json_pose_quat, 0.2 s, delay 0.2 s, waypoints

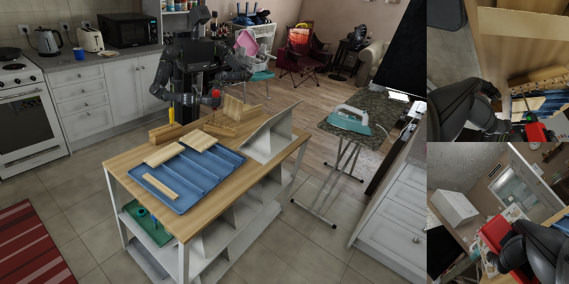R 627 -134 1023, 8 100 -2, 99 -7 16, 5, tips 18 26 101, 15 48 97, 4 38 94, -11 42 97, -26 53 92. L 509 -99 955, 77 -63 -1, 23 27 94, 44, tips 13 -11 105, 20 -68 105, 5 -67 105, -9 -33 55, -18 -33 50. Base. Camera 1744 -946 1646, -67 47 -57, 53 84 7
{"right": {"position": [0.627, -0.134, 1.023], "rotation": [0.433, -0.485, -0.526, -0.548], "gripper": 0.005, "thumb": [0.018, 0.026, 0.101], "index": [0.015, 0.048, 0.097], "middle": [0.004, 0.038, 0.094], "ring": [-0.011, 0.042, 0.097], "little": [-0.026, 0.053, 0.092]}, "left": {"position": [0.509, -0.099, 0.955], "rotation": [0.681, 0.576, 0.414, 0.183], "gripper": 0.044, "thumb": [0.013, -0.011, 0.105], "index": [0.020, -0.068, 0.105], "middle": [0.005, -0.067, 0.105], "ring": [-0.009, -0.033, 0.055], "little": [-0.018, -0.033, 0.050]}, "base": [0.000, 0.000, 0.000]}

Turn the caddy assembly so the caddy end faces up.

{"right": {"position": [0.627, -0.134, 1.021], "rotation": [0.435, -0.485, -0.524, -0.549], "gripper": 0.000, "thumb": [0.017, 0.054, 0.090], "index": [0.017, 0.034, 0.091], "middle": [0.007, 0.030, 0.088], "ring": [-0.009, 0.032, 0.093], "little": [-0.022, 0.048, 0.091]}, "left": {"position": [0.509, -0.099, 0.954], "little": [-0.018, -0.033, 0.049]}, "base": [0.000, -0.001, -0.001]}
